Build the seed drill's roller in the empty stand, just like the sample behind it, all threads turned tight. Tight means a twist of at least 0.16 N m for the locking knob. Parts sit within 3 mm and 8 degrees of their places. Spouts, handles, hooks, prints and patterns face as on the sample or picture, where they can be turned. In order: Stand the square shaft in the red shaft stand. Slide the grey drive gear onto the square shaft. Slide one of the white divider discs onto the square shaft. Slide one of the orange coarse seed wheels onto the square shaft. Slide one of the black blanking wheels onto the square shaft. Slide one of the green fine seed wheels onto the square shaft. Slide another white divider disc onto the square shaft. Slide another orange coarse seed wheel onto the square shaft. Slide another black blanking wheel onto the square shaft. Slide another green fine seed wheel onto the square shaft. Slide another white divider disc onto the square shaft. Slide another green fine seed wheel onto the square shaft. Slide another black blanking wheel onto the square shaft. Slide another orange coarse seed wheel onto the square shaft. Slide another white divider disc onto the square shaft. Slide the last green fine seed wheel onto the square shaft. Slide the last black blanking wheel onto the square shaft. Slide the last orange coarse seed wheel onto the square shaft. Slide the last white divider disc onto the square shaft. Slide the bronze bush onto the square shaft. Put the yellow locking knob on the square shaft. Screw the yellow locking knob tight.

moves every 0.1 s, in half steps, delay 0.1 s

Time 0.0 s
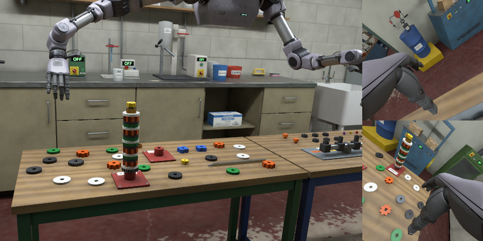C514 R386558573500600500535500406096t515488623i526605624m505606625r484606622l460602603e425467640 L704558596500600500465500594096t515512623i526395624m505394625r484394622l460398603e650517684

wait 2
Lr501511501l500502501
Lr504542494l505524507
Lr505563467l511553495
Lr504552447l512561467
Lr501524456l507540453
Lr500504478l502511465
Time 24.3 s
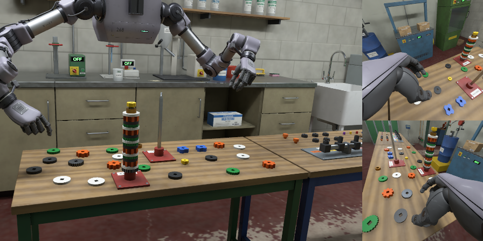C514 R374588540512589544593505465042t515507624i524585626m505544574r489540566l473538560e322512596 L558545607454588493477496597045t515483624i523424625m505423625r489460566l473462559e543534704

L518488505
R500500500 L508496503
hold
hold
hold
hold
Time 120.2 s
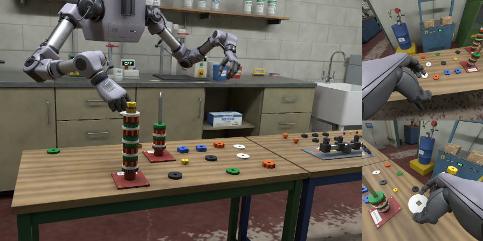C514 R453565557527589536573505432034t515512625i523577626m505544567r488541559l473539554e358542603 L555542681459589479446495584045t515483624i523423625m505423625r489460566l473462559e509529766

R571438560500492500500
R568440560500492500500
R561446556
R548458547
R533470534502498501500
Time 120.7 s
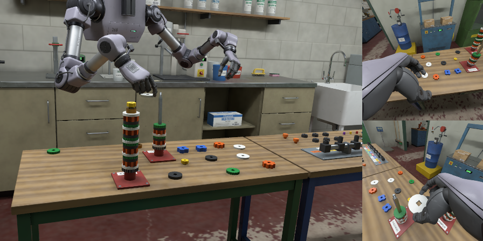C514 R469550571526589537577504436034t515512625i523577626m505544567r488541559l473539554e387552614 L555542681459589479446495584045t515483624i523423625m505423625r489460566l473462559e509529766

R520482521
R508492510
hold
R500500500t502505500
hold
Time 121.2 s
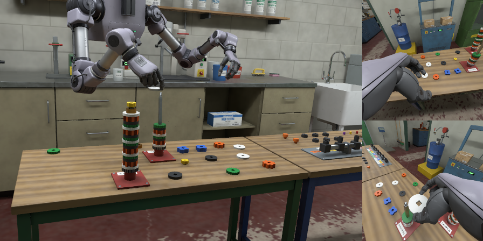C514 R473547576525589538577505437034t515512625i523577626m505544567r488541559l473539554e394552616 L555542681459589479446495584045t515483624i523423625m505423625r489460566l473462559e509529766

hold
hold
R504500508
R512500518
R522502532
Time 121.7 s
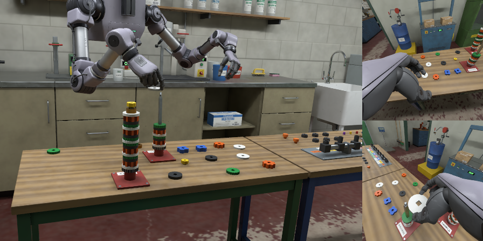C514 R473547576525589538577505437034t516512625i523577626m505544567r488541559l473539554e394552617 L555542681459589479446495584045t515483624i523423625m505423625r489460566l473462559e509529766

R526504540500502500500
R521510533
R514518519
R506528506
R502532501
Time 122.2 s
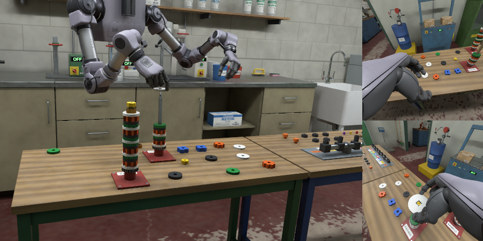C514 R478550583526589538577505436034t516512625i523577626m505544567r488541559l473539554e405554631 L555542681459589479446495584045t515483624i523423625m505423625r489460566l473462559e509529766

R499536502
R500538500
R500550500
R502564501
R502580501
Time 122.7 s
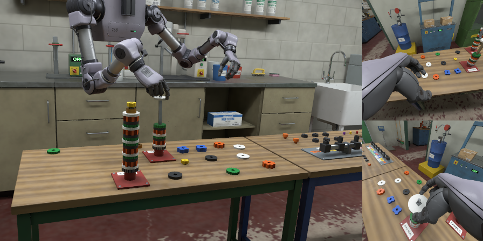C514 R479561583525589538577505436034t516512625i523577626m505544567r488541559l473539554e400556635 L555542681459589479446495584045t515483624i523423625m505423625r489460566l473462559e509529766

R502592501
R501588503
R501574503
R502552501498502499500
R500534500
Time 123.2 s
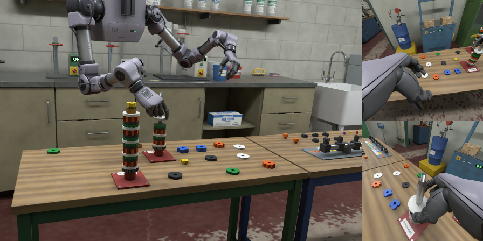C514 R479581584525589538577505436034t516512625i523577626m505544567r488541559l473539554e395557639 L555542681459589479446495584045t515483624i523423625m505423625r489460566l473462559e509529766

R500514500t500506499
hold
R500502500
hold
Rt500504500i500496499
R500500500t500501500i500499500
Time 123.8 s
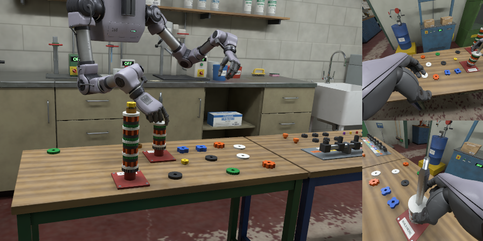C514 R479584584526589537576505435034t516512624i523577626m505544567r488541559l473539554e394557640 L555542681459589479446495584045t515483624i523423625m505423625r489460566l473462559e509529766

R498498499t500499500i500501500
R496492495
R491484489t500499500i500501500
R485476480t500499500i500501500
R478472475t500496500i501505500m500499503r500499503l500499502
R464480478500498500500t500494500i501508500m500499505r500499505l500499504
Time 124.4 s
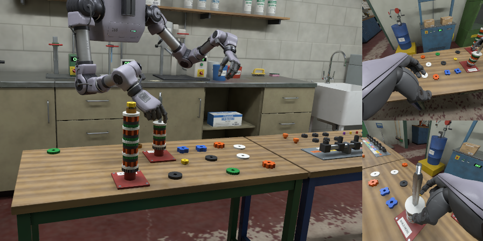C514 R476580580526589537576505435038t516510624i523580626m505544567r488541559l473539554e391557635 L555542681459589479446495584045t515483624i523423625m505423625r489460566l473462559e509529766

R450492485500494500500m500500505r500499505l500499504
R426506491500488500500t499498500m500500504r500500504l500499503
R412516494500482500500t499501500m500500503l500500502
R399524497500476500500
R395526499500472500500t500501500l500500501
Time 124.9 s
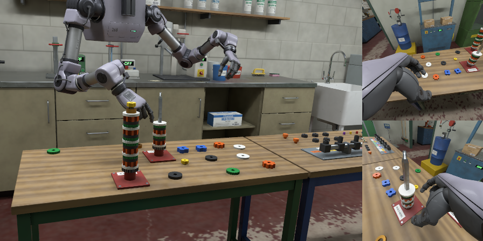C514 R457581578521589540584505445044t515506624i524587626m505543574r489540565l473538559e365553623 L555542681459589479446495584045t515483624i523423625m505423625r489460566l473462559e509529766

R395530502502466501500
R398532501503462499500
R402532502501462498500
R404530503500462500500
R408532503502460501500
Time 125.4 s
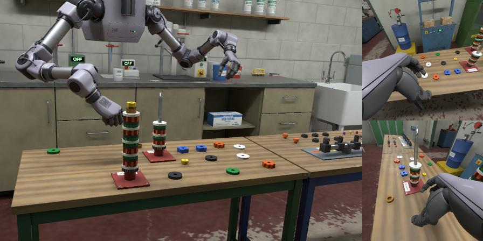C514 R431589579507589544596505474044t515506624i524587626m505543574r489540565l473538559e336533607 L555542681459589479446495584045t515483624i523423625m505423625r489460566l473462559e509529766

R411532503502460501500
R411532503500462500500
R409532506500460500500
R406536507500460500500
R406536507502462501500
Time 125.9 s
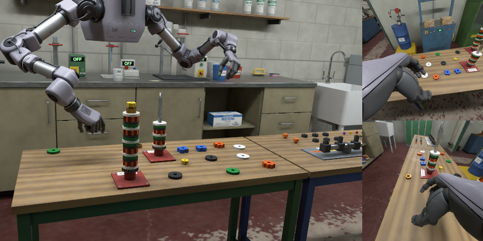C514 R407598580492589544599505509044t515506624i524587626m505543574r489540565l473538559e329520600 L555542681459589479446495584045t515483624i523423625m505423625r489460566l473462559e509529766

R402540506502462501500
R401542508502464501500
R402544509500468500500
R402546509500474500500
R416544506500482500500
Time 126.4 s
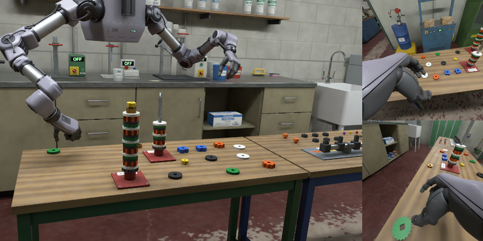C514 R381609582480589540593504537044t515506624i524587626m505543574r489540565l473538559e327518601 L555542681459589479446495584045t515483624i523423625m505423625r489460566l473462559e509529766

R436542505499488502500
R463532501499492502500
R480524501
R493512500
hold
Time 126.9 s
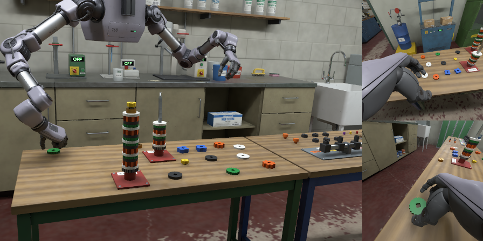C514 R371616583477589539590505543044t515506624i524587626m505543574r489540565l473538559e328522604 L555542681459589479446495584045t515483624i523423625m505423625r489460566l473462559e509529766

hold
R501500498
R500502500t500501500
R500512500t500504500i500496500
R501522498
R503522499t500504500
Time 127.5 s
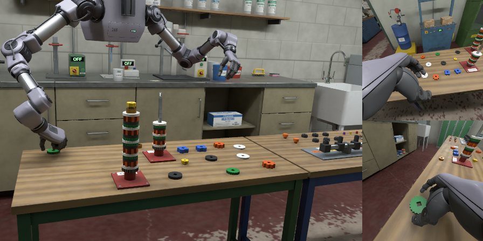C514 R371618582477589539590505543040t515509624i524584626m505543574r489540565l473538559e330525605 L555542681459589479446495584045t515483624i523423625m505423625r489460566l473462559e509529766

R502514501t500503500i500496500
Rt500503500i500496500
hold
Rt499504500
hold
hold
Ri499495500
hold
hold
Rt499504500
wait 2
R497502501t499504500
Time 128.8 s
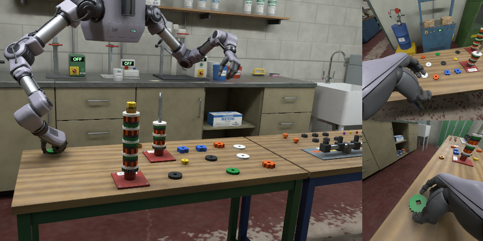C514 R371620582477589539590505543035t516512624i524582626m505543574r489540565l473538559e331527605 L555542681459589479446495584045t515483624i523423625m505423625r489460566l473462559e509529766

R497494501
R502484501500502500500t499504500i499495500
R513470499t500503500i500494500
R527460496500502500500t500503500i499494500
R549450492500504500500t500504500i499494500
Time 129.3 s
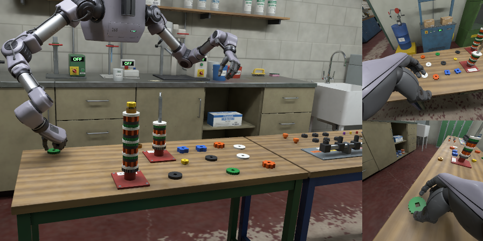C514 R374614582477589539591505542026t515517624i523574626m505543574r489540565l473538559e328522603 L555542681459589479446495584045t515483624i523423625m505423625r489460566l473462559e509529766

R567442490500508500500t500504500i499494500
R584436487500512500500t500504500i499493500
R589438485500514500500t500504500i499493500
R594440486501518498500t500504500i499493500
R594440486501520498500t500505500i499493500
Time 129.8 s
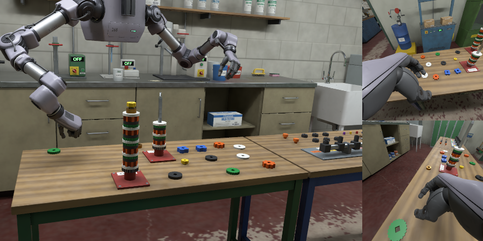C514 R392601579480589541594506534017t515522624i522565626m505543574r489540565l473538559e328518598 L555542681459589479446495584045t515483624i523423625m505423625r489460566l473462559e509529766

R594440486501520498500t500505500i499493500
R593442488500520500500t500505500i499493499
R597442488500522500500t500505500i499493499
R593444488501524498500t500505500i499493500
R593444488501524498500t500505500
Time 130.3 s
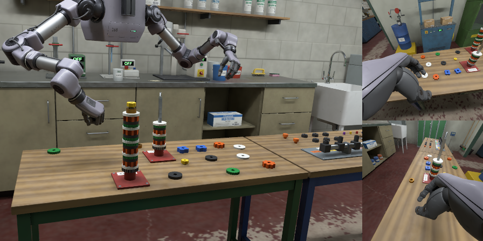C514 R419584576489589544599505514003t515530625i521553626m505543574r489540565l473538559e336523595 L555542681459589479446495584045t515483624i523423625m505423625r489460566l473462559e509529766

R595442487500524500500t500505500i500496500
R594444489500524500500t500506500
R594444489498522499500t500506500
R593444490498522499500t500506500
R595444492500520500500t500506500
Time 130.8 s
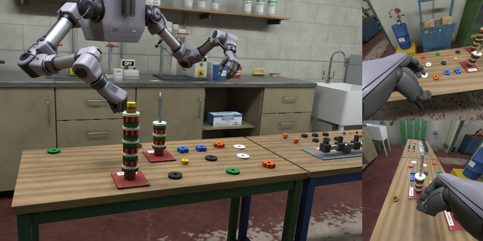C514 R441571573498589545600505495000t515537625i521549625m505543574r489540565l473538559e349533596 L555542681459589479446495584045t515483624i523423625m505423625r489460566l473462559e509529766

R597442493500520500500t500503499i500499500
R597442493500518500500t501504498i500498499m500500499l500500499
R595442494500514500500r500500499
R593444498500512500500t501506498i500495498m500500497r500500498l500500498
R583448503500510500500m500500497r500500497l500500498
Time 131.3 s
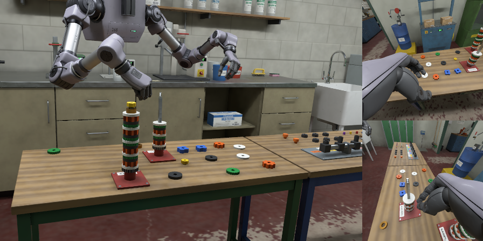C514 R468554571505589545598505479000t515539624i521550625m505543573r489541565l473538558e385545600 L555542681459589479446495584045t515483624i523423625m505423625r489460566l473462559e509529766

R567456509m500500497r500500497l500500498
R543468512m500500497l500501498
R523480513r500500498
R507492507l500501499
Rl500500499
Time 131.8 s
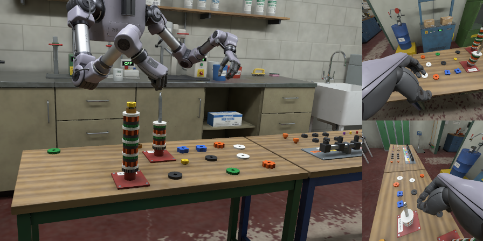C514 R478547573506589545597505477000t515540624i521550625m505543569r489541561l473539556e400545603 L555542681459589479446495584045t515483624i523423625m505423625r489460566l473462559e509529766

Rt501504499i500496499
Rr500501500
R497502501t501503499i500497499
R490506501t500495500i500505501m500500501r500500501l500500501
R480512501t500480501i502520503m500500504r500499504l500499503
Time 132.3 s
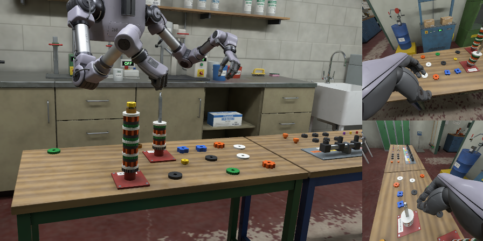C514 R477548573506589545597505477000t515538624i521549625m505543569r488541561l473538555e399545603 L555542681459589479446495584045t515483624i523423625m505423625r489460566l473462559e509529766

R461524505t500472501i503534501m500500505r500499505l500499504
R441536506500496500500t500475500m500500505
R421548507500492500500i502522498l500500502
R408554508500488500500i501507498m500500501
R402558509500484500500
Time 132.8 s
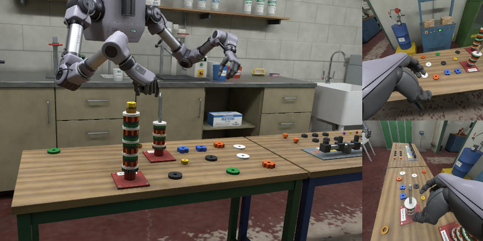C514 R464556575504589545598505480039t515510625i524584627m505543574r489540566l473538559e383546602 L555542681459589479446495584045t515483624i523423625m505423625r489460566l473462559e509529766

R402556509501482498500
R403556507501480498500
R400558509500478500500
R400560509500476500500
R402558509500476500500
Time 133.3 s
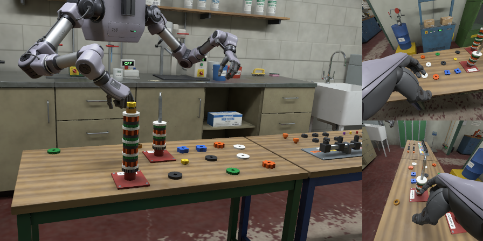C514 R436572577496589545600505500039t515509625i524583626m505543574r489540566l473538559e344530596 L555542681459589479446495584045t515483624i523423625m505423625r489460566l473462559e509529766

R401560508502474501500
R402560509502474501500
R405558508500474500500
R402560509500474500500
R402560509500474500500
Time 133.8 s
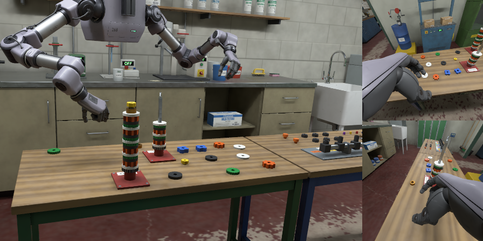C514 R410587580486589543597505522039t515509625i524583626m505543574r489540566l473538559e331517594 L555542681459589479446495584045t515483624i523423625m505423625r489460566l473462559e509529766

R404560510500476500500
R402562509500478500500
R405562508499480502500
R408564511499482502500
R410566509499484502500
